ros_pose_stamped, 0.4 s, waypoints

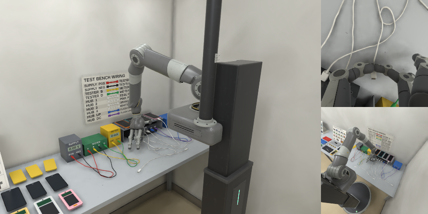R 584 -7 31, -13 -5 -99, -48 88 2, 0, tips 0 -13 158, 30 107 169, 0 7 161, -30 108 170. Base. Camera -559 854 721, 71 -64 -30, -67 -74 1
pose: {position: {x: 0.5835, y: -0.0069, z: 0.0314}, orientation: {x: 0.249, y: -0.966, z: 0.010, w: 0.069}}
gripper: {position: 0.0000}
thumb: {thumb_x: 0.0000, thumb_y: -0.0125, thumb_z: 0.1584}
index: {index_x: 0.0303, index_y: 0.1074, index_z: 0.1690}
middle: {middle_x: 0.0000, middle_y: 0.0072, middle_z: 0.1608}
ring: {ring_x: -0.0303, ring_y: 0.1078, ring_z: 0.1698}
base: {forward: 0.0000, left: 0.0000, turn_left: 0.000}

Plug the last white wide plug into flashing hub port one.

pose: {position: {x: 0.5835, y: -0.0069, z: 0.0453}, orientation: {x: 0.249, y: -0.966, z: 0.009, w: 0.070}}
gripper: {position: 0.0001}
thumb: {thumb_x: 0.0000, thumb_y: -0.0065, thumb_z: 0.1554}
index: {index_x: 0.0303, index_y: 0.0969, index_z: 0.1752}
middle: {middle_x: 0.0000, middle_y: -0.0009, middle_z: 0.1564}
ring: {ring_x: -0.0303, ring_y: 0.0992, ring_z: 0.1746}
base: {forward: -0.0001, left: 0.0000, turn_left: 0.000}
